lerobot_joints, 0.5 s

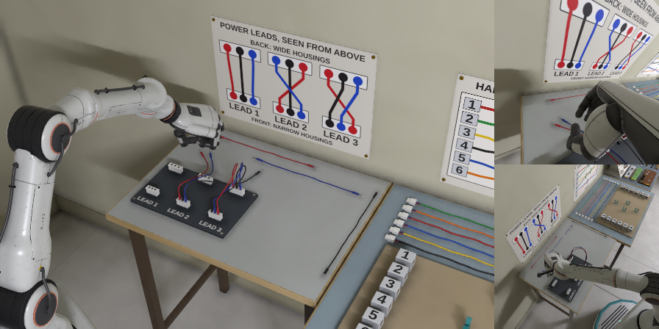R joints -28 26 92 -49 38 74, 718 300 862, 10 23 -97, 92 -38 0, 5, tips 24 48 155, 25 86 157, 9 62 105, -14 57 94, -30 56 85. Torso joints 380. Base. Camera -66 -1007 2030, 45 62 -64, 78 -62 -6
{"j1.pos": -28.5, "j2.pos": 26.1, "j3.pos": 92.3, "j4.pos": -48.6, "j5.pos": 38.3, "j6.pos": 73.8, "grip.pos": 4, "thumb_x.pos": 24.5, "thumb_y.pos": 47.6, "thumb_z.pos": 154.9, "index_x.pos": 25.0, "index_y.pos": 86.3, "index_z.pos": 156.9, "middle_x.pos": 8.9, "middle_y.pos": 61.7, "middle_z.pos": 104.8, "ring_x.pos": -14.2, "ring_y.pos": 57.1, "ring_z.pos": 94.0, "little_x.pos": -30.1, "little_y.pos": 55.6, "little_z.pos": 84.8, "t1.pos": 379.7, "forward.pos": 0.0, "left.pos": 0.0, "turn_left.pos": 0.0}

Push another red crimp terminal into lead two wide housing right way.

{"j1.pos": -27.2, "j2.pos": 32.4, "j3.pos": 95.3, "j4.pos": -55.4, "j5.pos": 20.0, "j6.pos": 94.4, "grip.pos": 4, "thumb_x.pos": 23.7, "thumb_y.pos": 47.3, "thumb_z.pos": 154.8, "index_x.pos": 24.6, "index_y.pos": 86.4, "index_z.pos": 156.6, "middle_x.pos": 8.8, "middle_y.pos": 62.0, "middle_z.pos": 105.2, "ring_x.pos": -14.2, "ring_y.pos": 57.5, "ring_z.pos": 93.6, "little_x.pos": -30.5, "little_y.pos": 55.8, "little_z.pos": 84.4, "t1.pos": 379.8, "forward.pos": 0.0, "left.pos": 0.0, "turn_left.pos": 0.0}
